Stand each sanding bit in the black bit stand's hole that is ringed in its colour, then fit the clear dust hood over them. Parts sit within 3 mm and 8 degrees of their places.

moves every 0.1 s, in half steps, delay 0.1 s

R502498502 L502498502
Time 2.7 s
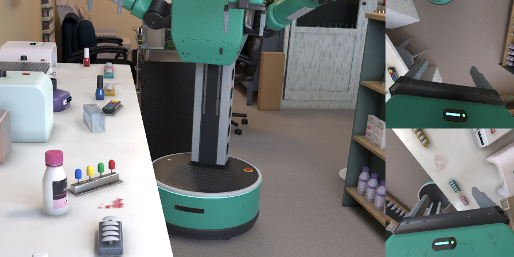C516 R418539775501600500403501524110e374499856 L547546701500600500597500476110e623504752

B501501499
B505504496
B510508492
B516513488
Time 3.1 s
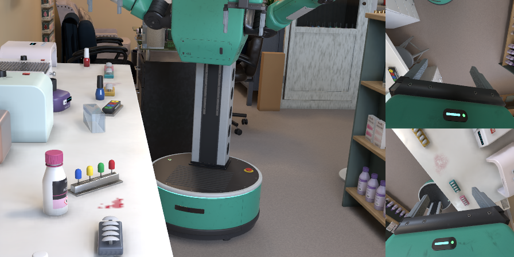C516 R418539774501600500403501525110e375499855 L546545699500600500597500475110e623504751

B521517484
B526521480
B530525476
B535528473
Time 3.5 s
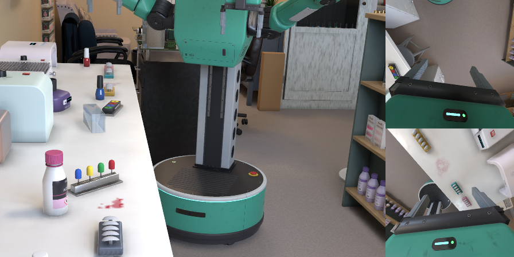C516 R419539769501600500405501530110e378499852 L543546687500600500596500470110e622504737

B539531469
B543534467
B547538464
R502498502 B550540461
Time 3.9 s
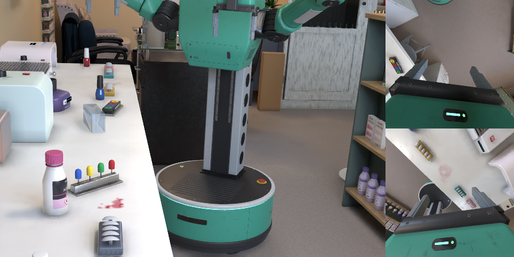C516 R418539759501600500408501538110e386499847 L535546667500600500592500462110e618504711

B553542458
B555543457
B557545456
B559546454
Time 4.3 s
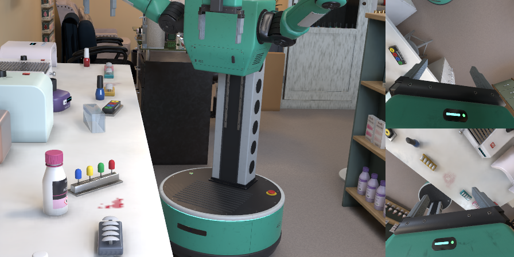C516 R417539747501600500413501549110e395499838 L521546642500600500587500451110e610504676

B560547454
B561547454
B561547453
B560546453
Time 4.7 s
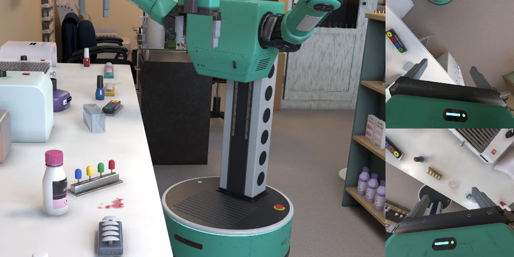C516 R414539734501600500420501560110e404499827 L503546615500600500580500440110e595504638

B559546454
B558545456
B556544457
B553542459
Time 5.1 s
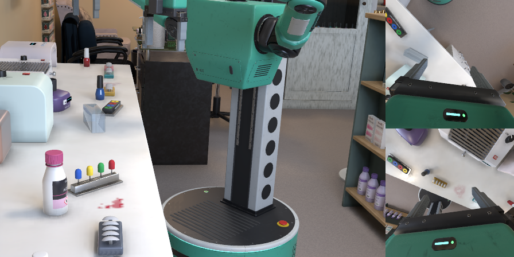C516 R409539721501600500429501570110e411499815 L482546592500600500571500430110e576504602

L501498504 B550540461
B547537463
B544534466
B540531469
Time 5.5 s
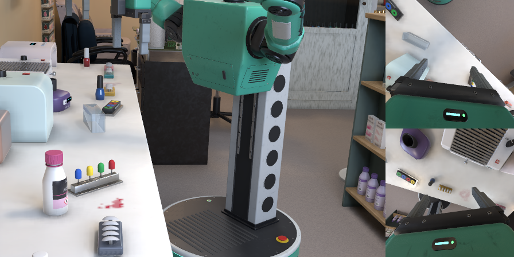C516 R403539711501600500437501578110e416499804 L461546575500600500563500422110e556504573

B535528473
B530525476
B525521480
B521517484
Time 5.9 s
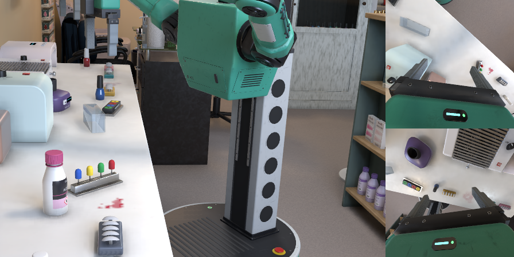C516 R399539704501600500443501582110e419499796 L446546564500600500557500418110e539504554

B516513488
B511509491
hold
hold
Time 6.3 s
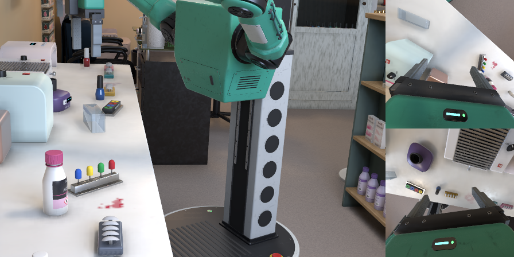C516 R397539702501600500446501584110e420499792 L439546560500600500554500416110e531504546

hold
hold
hold
hold
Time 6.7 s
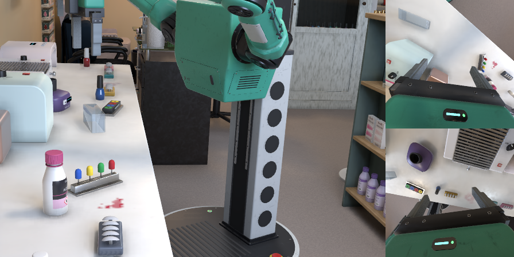C516 R397539702501600500446501584110e420499791 L440546560500600500554500416110e530504545

hold
hold
L507514477500500500483
L511530452500500500466
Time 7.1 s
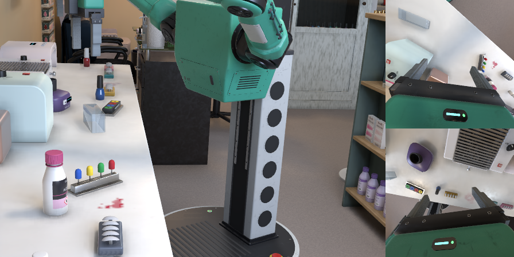C516 R397539702501600500446501584110e420499791 L440546560500600500554500416110e530504545

L518546427
L521554416500500500474
L522560408e524534481
L521560406500502500483e520534483
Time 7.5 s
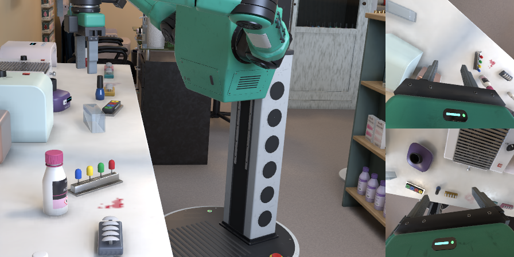C516 R397539702501600500446501584110e420499791 L443556545500600500554500416059e534510542

L523560404e518534485
L523562404498502500484e514538486
L521560406e511534488
L521560406e505530491
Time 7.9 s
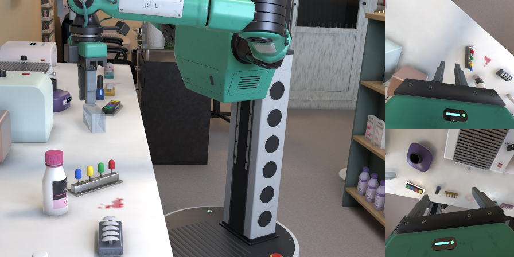C516 R397539702501600500446501584110e420499791 L448569525500600500553500415025e539518538

L522560408
L520556410
L518548423
L514538441
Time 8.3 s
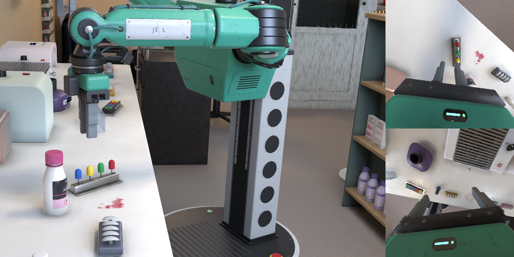C516 R397539702501600500446501584110e420499791 L452582506501600500553500415025e540524536

L508520469
L503504490
hold
L502496502500500502500
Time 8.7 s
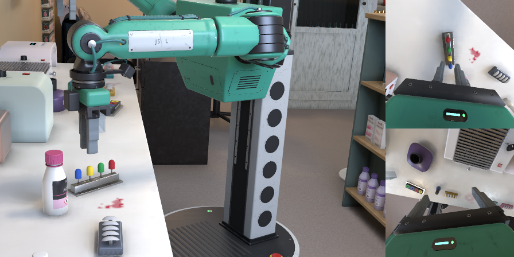C516 R397539702501600500446501584110e420499791 L453586499500600500553500415025e539528536

L502498502
hold
hold
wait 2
L503496504
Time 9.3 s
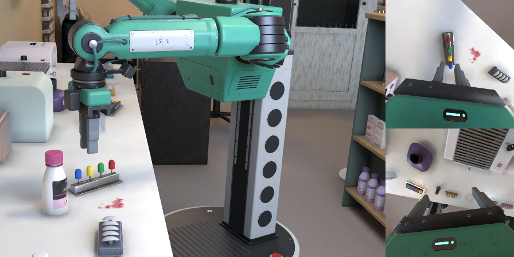C516 R397539702501600500446501584110e420499791 L453586499500600500553500415025e539528536

hold
hold
hold
L502520502
L502544500e492514499
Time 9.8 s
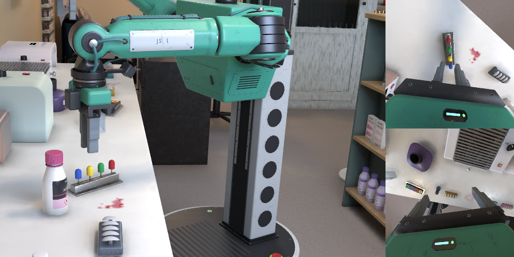C516 R397539702501600500446501584110e420499791 L453586500500600500553500415025e539528536

L502556500
L500548500
L502536502
L502524502
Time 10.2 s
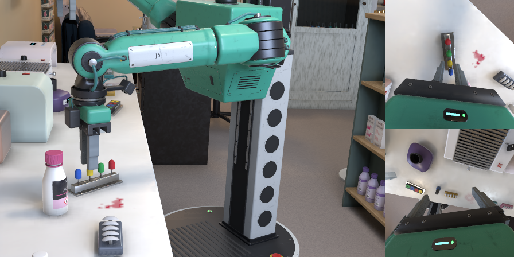C516 R397539702501600500446501584110e420499791 L453595500500600500553500415025e539531535

L502510502
hold
hold
L502498502500500500482
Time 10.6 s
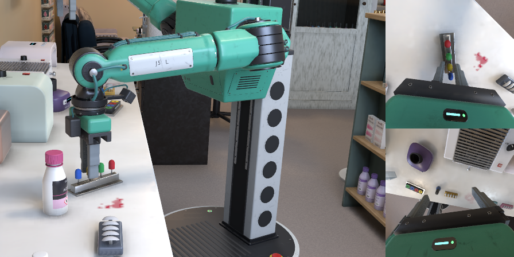C516 R397539702501600500446501584110e420499791 L454599500500600500553500415025e539532535

hold
hold
hold
hold
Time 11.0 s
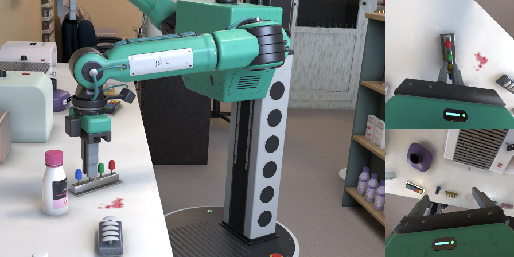C516 R397539702501600500446501584110e420499791 L454599500500600500553500415012e539532535

L502500500500500500496
hold
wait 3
L500480502
L500462502498502500500
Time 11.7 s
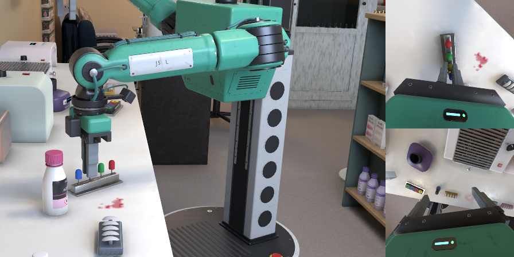C516 R397539702501600500446501584110e420499791 L454599500500600501553501415012e539533535

L501446508498510500500
L504444518500518500500
L504444530500528500500e506474503
L502448542500534500500e508474503
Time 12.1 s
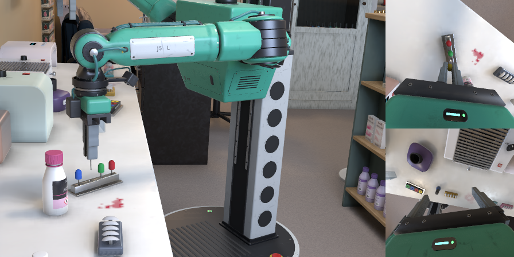C516 R397539702501600500446501584110e420499791 L454589502500600500545500411012e540529535

L502452558500538498500e510478503
L502460572502538498500e510482503
L500464585502538500500
L499470595502538500500
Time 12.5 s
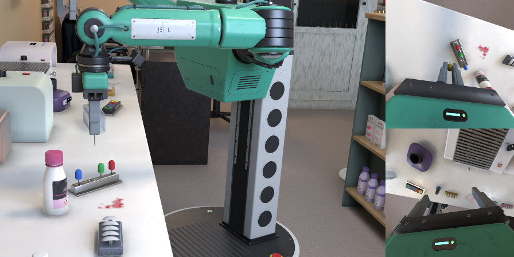C516 R397539702501600500446501584110e420499791 L454580514500600500520500402012e544524536

L499474605500538500500
L497482611500538500500e499484504
L496486616502538500500
L496490618502538498500
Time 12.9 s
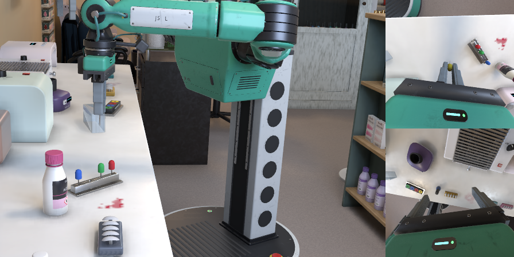C516 R397539702501600500446501584110e420499791 L452575536500600499492499400012e545522536

L494494618502538498500
L494498618502538500500e469490508
L496500616502538500500e461486511
L496502618500538500500e457488512
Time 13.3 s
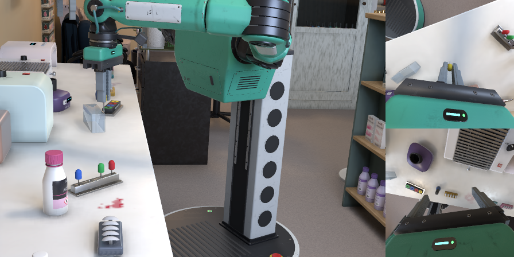C516 R397539702501600500446501584110e420499791 L451574560500600500465500406012e541519537

L494506618500538500500e450490515
L494508616502538500500
L494508616502538500500
L494510616502538500500
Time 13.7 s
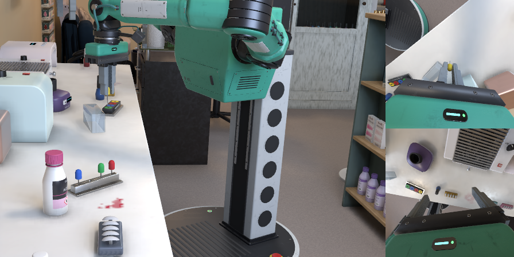C516 R397539702501600500446501584110e420499791 L449575585500600500441500419012e531517540

L496510616500538500500e429492530
L496510614500538500500e426488537
L494510616500538500500e423490541
L494510616502538500500e420498548
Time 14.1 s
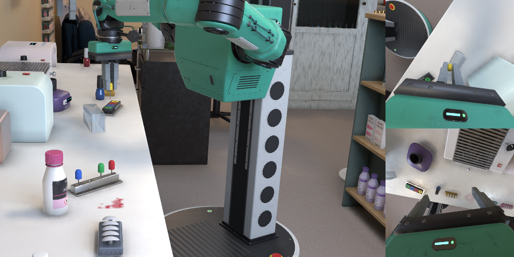C516 R397539702501600500446501584110e420499791 L447578609500600499421500439012e517515546

L494510614502538500500e420500552
L494512614502538500500e419502558
L494512616500538500500e418502564
L496512614500538500500e421504570
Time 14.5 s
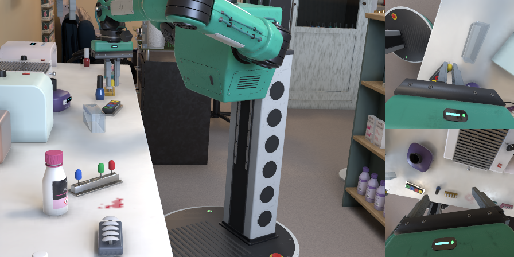C516 R397539702501600500446501584110e420499791 L445580633501600499407501462012e500514557

L495510610500538500500e429504569
L496510602502538502500
L496508589502538502500
L496506575502536500500
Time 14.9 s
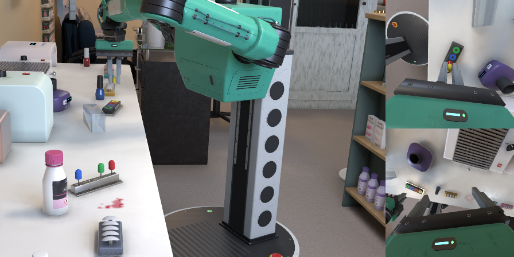C516 R397539702501600500446501584110e420499791 L443583655500600499401500489012e485515572

L498504559500532500500
L500504544500524500500
L501502524500514502500
hold
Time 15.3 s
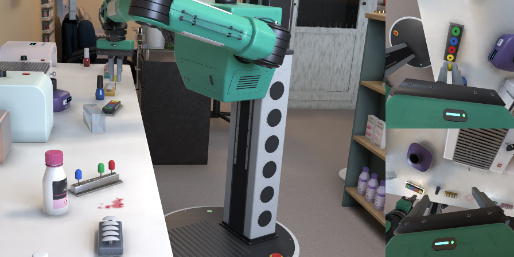C516 R397539702501600500446501584110e420499791 L442584667501600499400501510012e477517582

hold
hold
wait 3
L504498497
hold
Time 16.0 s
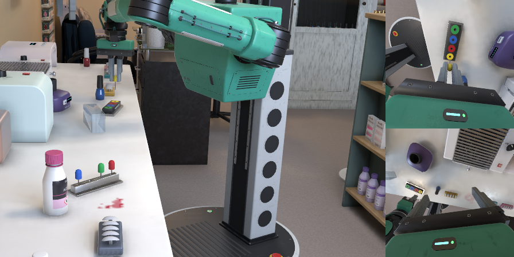C516 R397539702501600500446501584110e420499791 L442584667500600499401500511012e476517583

hold
hold
L502514500e498504500
L500526500e494510503
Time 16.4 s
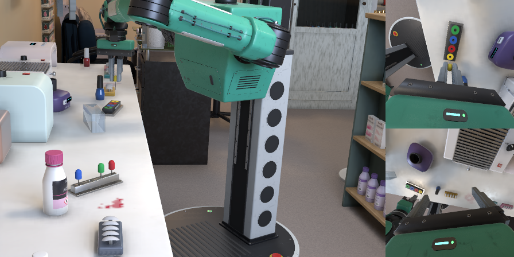C516 R397539702501600500446501584110e420499791 L442584667500600499401500511012e477517582

L500530502e492516503
L502524500e496516499
L504514499e498510500
hold
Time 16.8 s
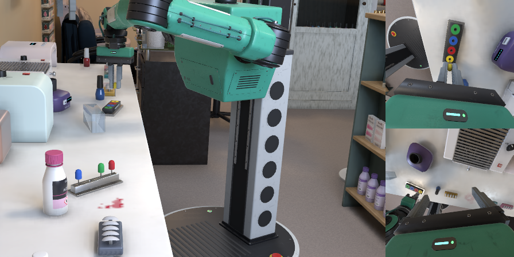C516 R397539702501600500446501584110e420499791 L442590667500600499401500511012e475519583

hold
hold
L502506500
L502516500
L500520502
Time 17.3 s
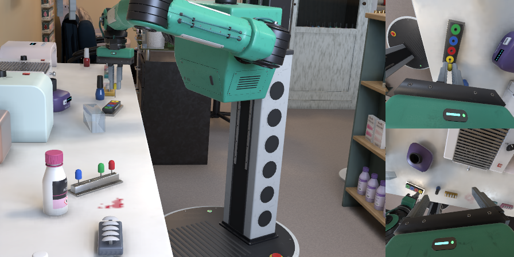C516 R397539702501600500446501584110e420499791 L442590667500600499401500511012e475520583

L501518504
L502516502504500499500
L504516497506500499500
L502516498506500499500
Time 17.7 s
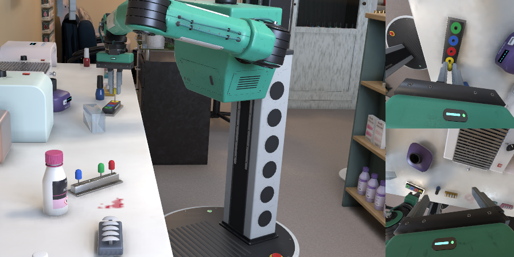C516 R397539702501600500446501584110e420499791 L442594668500600500401500511012e475522583

L502512498
L502506500
hold
hold
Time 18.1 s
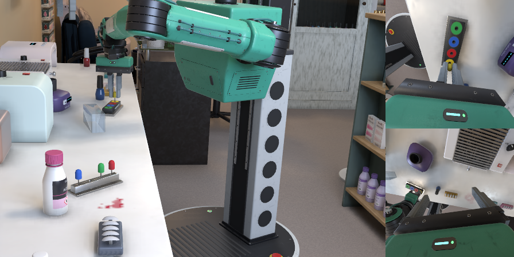C516 R397539702501600500446501584110e420499791 L442597667501600502401501511012e475525582

hold
L502502500502500500513
hold
hold
hold
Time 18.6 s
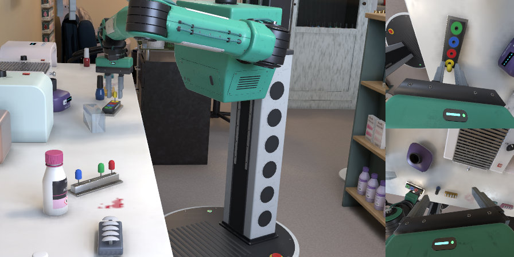C516 R397539702501600500446501584110e420499791 L442598667501600503401501511025e475525581

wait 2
L502474500
L503452495
L506446471e523468477
L510454442
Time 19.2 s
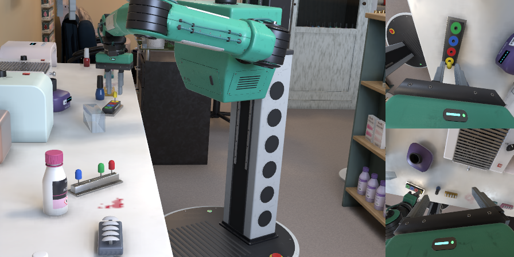C516 R397539702501600500446501584110e420499791 L442593667501600503401501511025e476523581

L512462413500502500500
L516470397500504500500
L517478389500504500500
L516484387498504500500e576502423
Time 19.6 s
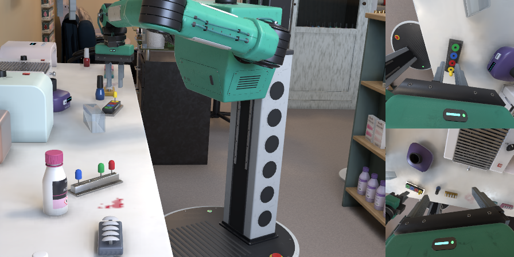C516 R397539702501600500446501584110e420499791 L444585651501600503401500512025e486520568

L516490385498504500500e579500430
L516494385498506500500
L516496385500506500500
L516496385500506500500
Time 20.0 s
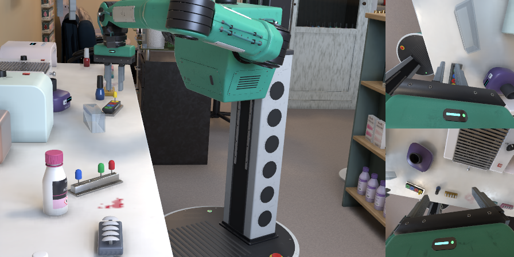C516 R397539702501600500446501584110e420499791 L447583627500600502401500515025e503520553

L516498385498506500500e580514452
L516500385498506498500e579512459
L516500385498506500500e576514465
L516500385498506500500e573516470
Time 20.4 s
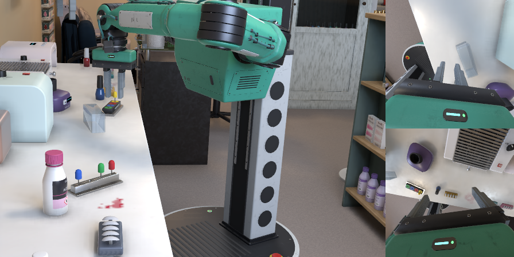C516 R397539702501600500446501584110e420499791 L450583603501600502402500520025e521524542

L518502384498508500500e571516474
L516504383500508500500e566516479
L516504385500506500500
L516502385498506500500
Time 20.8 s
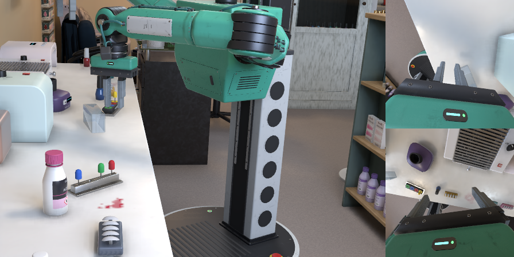C516 R397539702501600500446501584110e420499791 L454584579501600502403500525025e536527537

L516506385498506500500
L514506385498506502500e541512492
L514510385498506502500e538508495
L515510387498506500500
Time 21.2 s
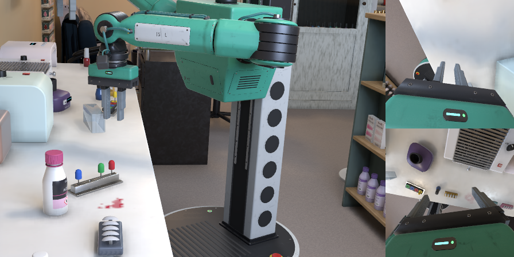C516 R397539702501600500446501584110e420499791 L457585555501600501404500529025e547531534

L516512387498504500500
L516510387498504500500
L515512389498504500500
L513510393e502504500
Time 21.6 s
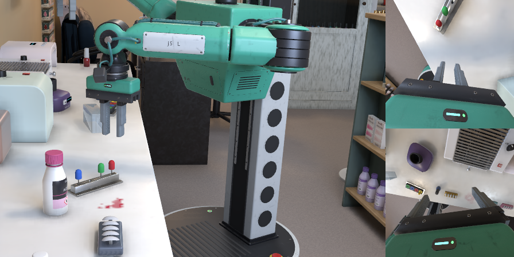C516 R397539702501600500446501584110e420499791 L461588531501600501405500533025e553533533

L513510407498502500500
L510506426
L506504459
L502498486
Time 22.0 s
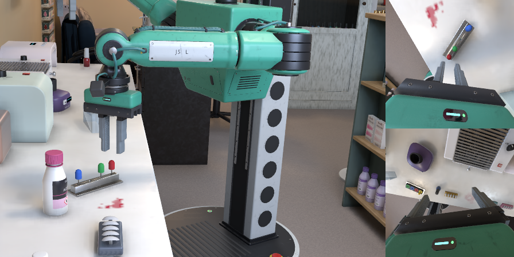C516 R397539702501600500446501584110e420499791 L464590511501600500406501534025e553535533

hold
hold
hold
hold
